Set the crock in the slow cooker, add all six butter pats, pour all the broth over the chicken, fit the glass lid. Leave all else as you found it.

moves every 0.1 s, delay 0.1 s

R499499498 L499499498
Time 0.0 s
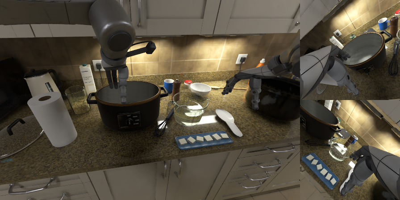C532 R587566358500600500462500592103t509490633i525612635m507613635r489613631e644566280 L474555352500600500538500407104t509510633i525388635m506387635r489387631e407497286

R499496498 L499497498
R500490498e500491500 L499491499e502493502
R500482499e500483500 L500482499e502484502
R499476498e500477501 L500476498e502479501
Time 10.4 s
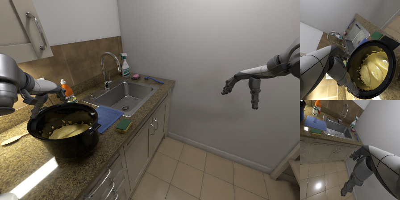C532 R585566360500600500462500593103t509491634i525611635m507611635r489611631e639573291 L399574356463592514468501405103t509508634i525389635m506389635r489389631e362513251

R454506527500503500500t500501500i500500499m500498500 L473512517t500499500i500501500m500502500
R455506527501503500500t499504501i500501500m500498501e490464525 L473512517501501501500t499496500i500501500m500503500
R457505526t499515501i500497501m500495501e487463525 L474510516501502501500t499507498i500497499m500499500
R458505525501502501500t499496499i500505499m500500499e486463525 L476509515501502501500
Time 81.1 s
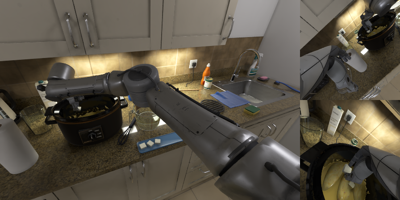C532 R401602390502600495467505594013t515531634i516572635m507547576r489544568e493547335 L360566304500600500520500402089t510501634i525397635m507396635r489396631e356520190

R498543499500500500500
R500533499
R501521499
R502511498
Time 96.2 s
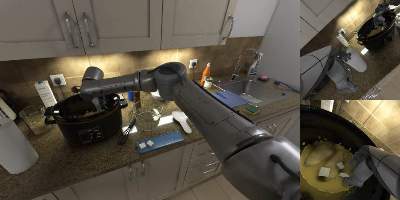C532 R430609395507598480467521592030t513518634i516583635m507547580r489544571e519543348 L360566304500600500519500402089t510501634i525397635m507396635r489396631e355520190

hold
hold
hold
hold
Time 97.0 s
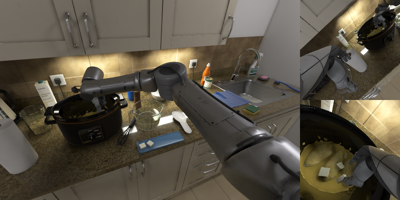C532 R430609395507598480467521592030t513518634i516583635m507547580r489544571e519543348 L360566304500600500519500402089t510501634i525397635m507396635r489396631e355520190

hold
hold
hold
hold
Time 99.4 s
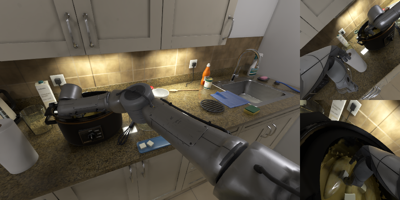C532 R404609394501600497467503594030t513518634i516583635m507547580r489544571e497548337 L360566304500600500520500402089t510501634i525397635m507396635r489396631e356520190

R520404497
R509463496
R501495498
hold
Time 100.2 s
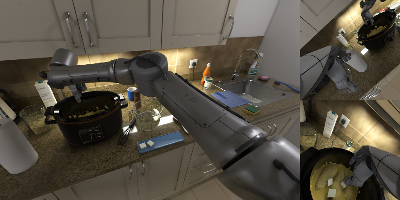C532 R408585393501600496467504594030t513518634i516583635m507547580r489544571e502533338 L360566304500600500519500402089t510501634i525397635m507396635r489396631e356520190

R503499499
R503499499
hold
hold
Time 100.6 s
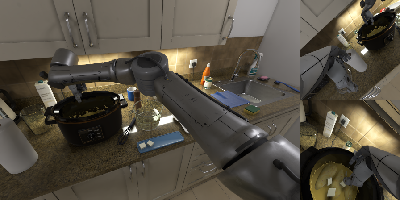C532 R409585393501600496467504594030t513518634i516583635m507547580r489544571e502533339 L360566304500600500520500402089t510501634i525397635m507396635r489396631e356520190

hold
R524497493501498500500t500501500i500499500
R546495486501496500500i500500501
R557495485500495500500t500503500i500498500m500500499r500500499
R557495485499494500500t500501500i500499500m500500501r500500501e558489516
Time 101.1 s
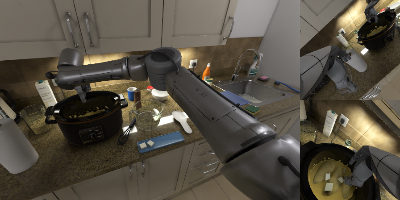C532 R421584390501600498464502593029t513519634i516583636m507547580r489544571e523529347 L360566304500600500519500402089t510501634i525397635m507396635r489396631e356520190

R554496484499493500500i500498500m500500501r500500501e557490511
R553498483499493500500t500502500i500497500m500500499r500500499e557493507
R553499484499492500500t500500501i500499500m500501500r500500499e558495503
R554500484499491499500t500502500i500498500
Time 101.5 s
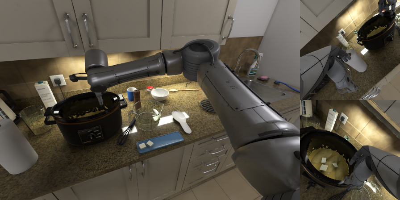C532 R444583383500600499454501589026t514521634i516580635m507547579r489544571e549525350 L360566304500600500519500402089t510501634i525397635m507396635r489396631e355520190

R554503485500490499500t500501500i499500500m500500501r500500501
R551509486500491500500i499500500
R546519487499492500500t500499500i500501500
R541528488499492500500
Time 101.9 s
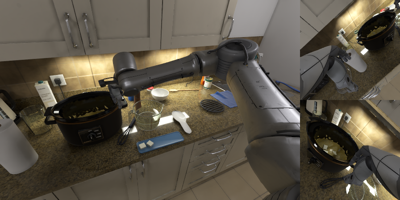C532 R465586377500600500443500582025t514522634i516580635m507547580r489544571e572527348 L360566304500600500519500402089t510501634i525397635m507396635r489396631e355520190

R537535489500492500500
R536539490500492500500e534518492
R536541490499492500500e532519491
R535541489500493500500e529523491
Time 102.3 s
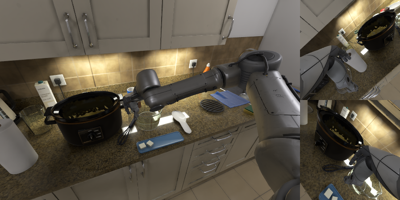C532 R481602372500600500433500574026t514521634i516581635m507547580r489544571e589536344 L360566304500600500519500402089t510501634i525397635m507396635r489396631e355520190

R534541490500493500500
R533541490500493500500
R527539491500494500500
R521536494500496500500
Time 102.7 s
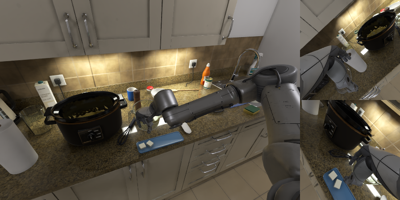C532 R495621368500600501426500567026t514521634i516581635m507547580r489544571e600546339 L360566304500600500519500402089t510501634i525397635m507396635r489396631e355520190

R513528497500498500500
R506518498
R502508498
R501502499
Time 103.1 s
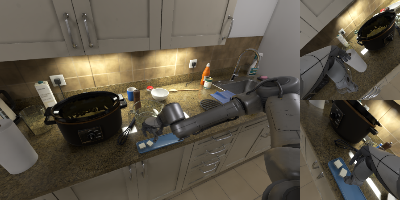C532 R500632367500600501424500565026t514521634i516581635m507547580r489544571e603552338 L360566304500600500520500402089t510501634i525397635m507396635r489396631e355520190

hold
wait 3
R500499499
R498500500
hold
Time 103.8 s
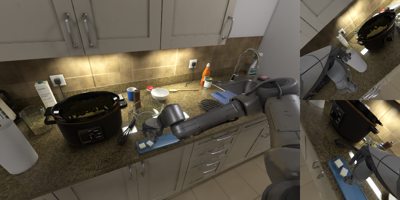C532 R500632367500600501424500565026t514521634i516581635m507547580r489544571e602552338 L360566304500600500519500402089t510501634i525397635m507396635r489396631e355520190

hold
hold
R502508500500499500500t500501500i500499500
R502517500499499501500t500503500i500497500m500500499r500500499
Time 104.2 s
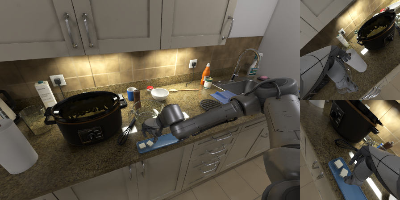C532 R499632367500600501424500564026t514521634i516581635m507547580r489544571e602553339 L360566304500600500519500402089t510501634i525397635m507396635r489396631e355520190

R502518500m500500498r500500498e497510503
R502515500t500501500i500499500m499500500r500499500
R501510500r500500501
R501507499m500500501
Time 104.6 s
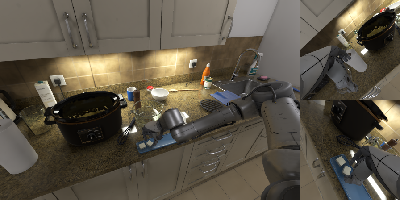C532 R500640368500600499423500564023t514523634i516578635m507547579r489543571e602557339 L360566304500600500519500402089t510501634i525397635m507396635r489396631e355520190

hold
hold
Rt500502500i500498500
Rt501505500i500495500
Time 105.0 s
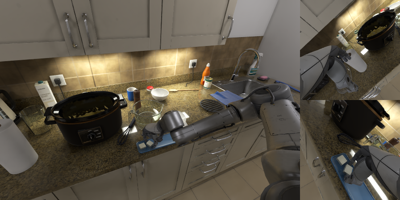C532 R500641368499600500423500564023t514523634i516578635m507547580r489544571e602558339 L360566304500600500519500402089t510501634i525397635m507396635r489396631e355520190

hold
Rt501504500i500495500
Ri500497499m500500499r500500499
Rt500502499i500497499m500500498r500500498
Rt500503499m500500497r500500497
hold
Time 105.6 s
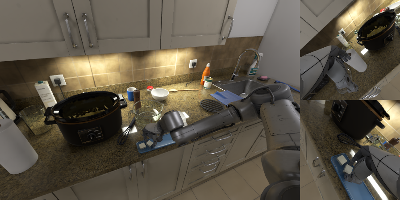C532 R500641368499600500423500564015t515528634i516573635m507547577r489544569e602558339 L360566304500600500519500402089t510501634i525397635m507396635r489396631e355520190

hold
Rt500502500m500500499r500500499
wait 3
R501496499
R501491499
R500485499
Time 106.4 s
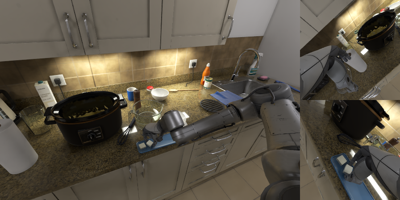C532 R500640368499600500423500564015t515529634i516573635m507547576r489544568e602557339 L360566304500600500519500402089t510501634i525397635m507396635r489396631e355520190

R500482499
R501484499
R501487499
R501493499
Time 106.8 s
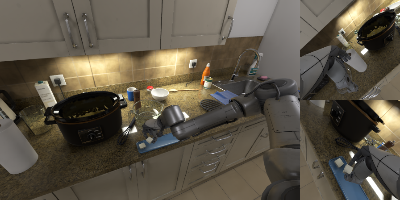C532 R500633368499600500423500564015t515529634i516573635m507547576r489544568e603552338 L360566304500600500519500402089t510501634i525397635m507396635r489396631e355520190

hold
hold
R495487501500501500500
R490475502500502500500
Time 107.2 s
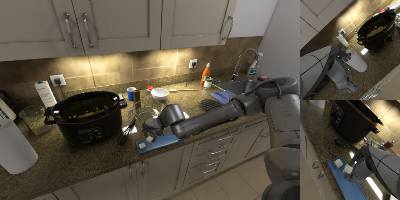C532 R499630368499600500424500564015t515529634i516573635m507547576r489544568e602551338 L360566304500600500519500402089t510501634i525397635m507396635r489396631e355520190

R488471502500502499500
R486470502500503499500e485481507
R477462505500505500500e477477510
R468453508500507500500
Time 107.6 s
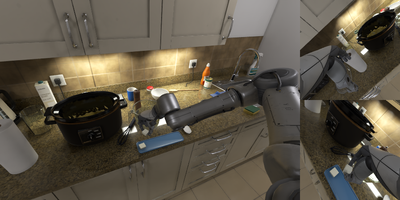C532 R491616370500600499427500568015t515529634i516573635m507547576r489544568e596542342 L360566304500600500520500402089t510501634i525397635m507396635r489396631e355520190

R463449509500508499500
R462448509500507499500
R462450509500507500500
R461453509500508500500e456475508
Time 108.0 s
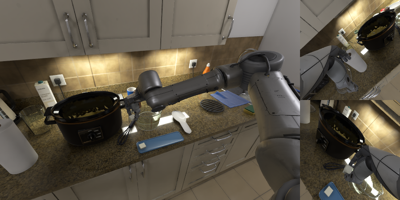C532 R475594374501600499435502576015t515529634i516573635m507547576r489544568e580531346 L360566304500600500520500402089t510501634i525397635m507396635r489396631e355520190

R456463511500508500500e449479508
R450475512500509500500e443487508
R444487514501509500500e436496507
R441496516501509500500e431503504
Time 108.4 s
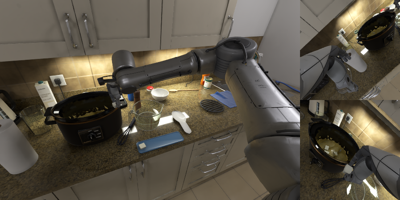C532 R452583380501600497446503584015t515529634i516573635m507547576r489544568e555524350 L360567304500600500520500402089t510501634i525397635m507396635r489396631e355520190

R440502516501509500500e429509500
R441505515501508500500e429512495
R441510515501508500500e428516489
R442514515501508501500e427520483
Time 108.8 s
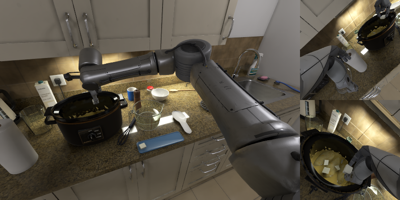C532 R425585387502600496457505590015t515529634i516573635m507547576r489544568e525528347 L360566304500600500520500402089t510501634i525397635m507396635r489396631e355520190

R446518515502507501500
R451523514502506500500
R462532510501505500500
R474540506501503501500
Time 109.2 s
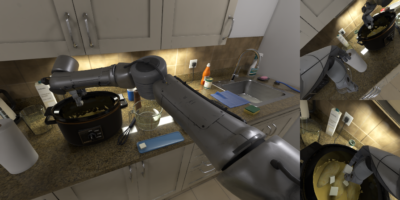C532 R404595393503600495466506594015t515529634i516573635m507547576r489544568e495540336 L360566304500600500520500402089t510501634i525397635m507396635r489396631e356520190

R486546504501501501500
R494549503
R498544502501500500500
R499535500e476529474
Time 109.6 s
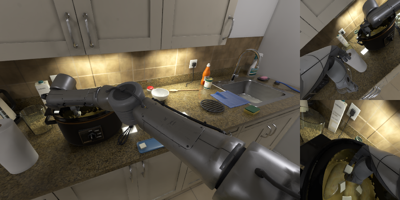C532 R398615394502600494467506594015t515529634i516573635m507547576r489544568e483556326 L360566304500600500519500402089t510501634i525397635m507396635r489396631e355520190

R501523499e482519479
R503511499i500498500e489512485
R505504499t500499500i500501500m500500501r500500501e494508490
R506502498t499493500i500506500m500500502r500500502e496507494
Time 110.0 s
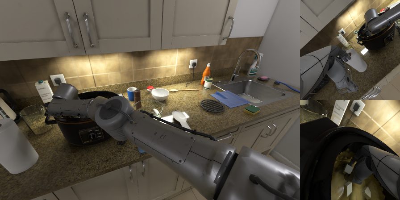C532 R397621395502600495467506594015t515528634i516574635m507547576r489544568e478561321 L360566304500600500520500402089t510501634i525397635m507396635r489396631e356520190

Rt498490500i500510500m500500502r500500503
Rm500500502r500500503
Rt499495500m500500502
hold
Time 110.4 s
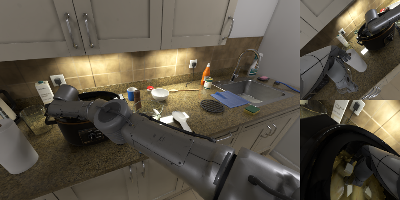C532 R397622395502600495467505594029t513519634i516582635m507547579r489543571e478562320 L360567304500600500519500402089t510501634i525397635m507396635r489396631e356520190

Rt500499500i500503500
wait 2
Ri500504500
hold
R505499497i500504501
Re497504498
R506498497499500500500e500503502
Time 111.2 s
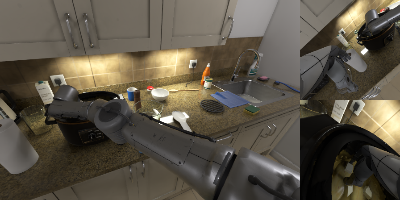C532 R397623395502600495467505594032t513518634i516585636m507547580r489544572e477563320 L360567304500600500520500402089t510501634i525397635m507396635r489396631e355520191

R509485497e520492524
R513467498i500500499e532485534
R516457498i500498499e528482526
R515458497
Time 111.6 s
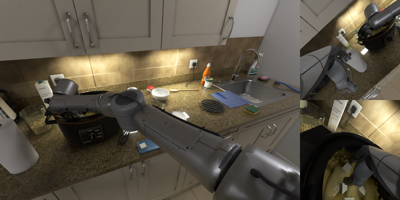C532 R401611394502600495467505594032t513518634i516585635m507547580r489544572e490556332 L360566304500600500519500402089t510501634i525397635m507396635r489396631e356520190

R513459497
R512460498
R513460498
R513461499
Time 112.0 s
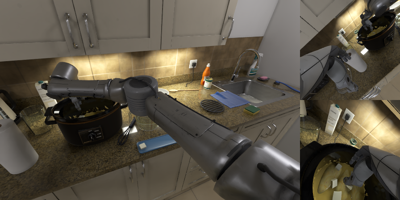C532 R405594394502600495467505594031t513518634i516584635m507547580r489544572e497547337 L360567304500600500520500402089t510501634i525397635m507396635r489396631e356520190

R510473499
hold
R502498499
hold
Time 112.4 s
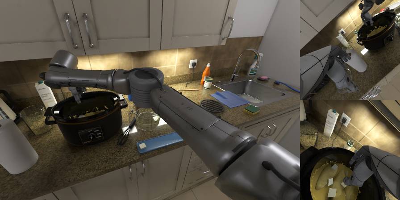C532 R407587394502600494467506594031t513518634i516584635m507547580r489544572e498544338 L360566304500600500519500402089t510501634i525397635m507396635r489396631e355520190

hold
hold
hold
hold
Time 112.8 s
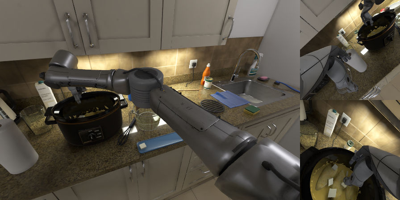C532 R407587394502600494467506594031t513518634i516584635m507547580r489544572e498543338 L360567304500600500519500402089t510501634i525397635m507396635r489396631e355520190

R503499499
R504499498
Re499497498
hold
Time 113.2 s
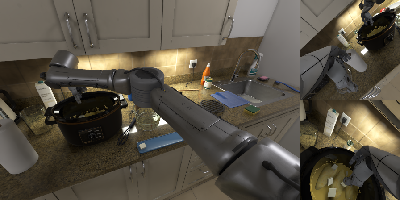C532 R408587394502600495467506594031t513518634i516584635m507547580r489544572e499542338 L360566304500600500520500402089t510501634i525397635m507396635r489396631e356520190

hold
hold
R522496492500499500500t500502500i500498500
R543493484501499501500t501504500i500496500
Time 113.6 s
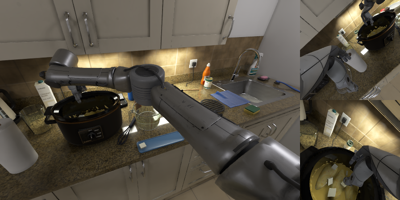C532 R411586393503600495467506594031t513518634i516584635m507547580r489544572e505541342 L360566304500600500520500402089t510501634i525397635m507396635r489396631e356520190

R554492482501499501500i500496500
R555492482500498500500m500500499r500500499
R552494481499498500500t500499500m500500501r500500499
R549496481499498500500t500501500i500499500m500500501
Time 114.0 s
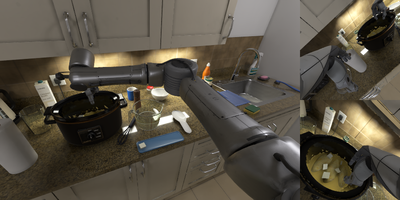C532 R432583385501600497465503593026t514521634i516580635m507547580r489544571e531539351 L360565304500600500519500402089t510501634i525397635m507396635r489396631e355520190

R549498481499498499500t500502500i500498500m500500499r500500499e549495506
R551499482500498499500t500501500i500500501m499500500r500500501
R551503482500498500500t500502500i500498500m500500499r500500499
R549507483499497500500t500500501i500501500m500500501r500500501
